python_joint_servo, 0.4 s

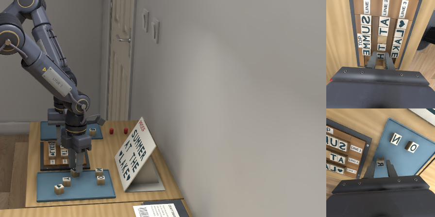R joints -24 55 -9 90 -18 43 -5, 496 -46 39, 0 0 -100, 61 -79 0, 33. L joints 0 43 12 109 -45 41 -33, 432 139 40, 0 0 -100, -98 -18 0, 23. Torso joints 499. Base. Camera 644 -1494 796, 8 93 -35, 100 -6 8
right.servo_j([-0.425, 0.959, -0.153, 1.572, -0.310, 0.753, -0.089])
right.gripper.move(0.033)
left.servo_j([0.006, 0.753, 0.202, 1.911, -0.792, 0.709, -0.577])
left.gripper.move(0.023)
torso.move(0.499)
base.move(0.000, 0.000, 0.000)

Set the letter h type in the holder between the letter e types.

right.servo_j([-0.417, 0.985, -0.153, 1.570, -0.312, 0.729, -0.089])
right.gripper.move(0.000)
left.servo_j([-0.005, 0.783, 0.192, 1.903, -0.807, 0.692, -0.565])
left.gripper.move(0.038)
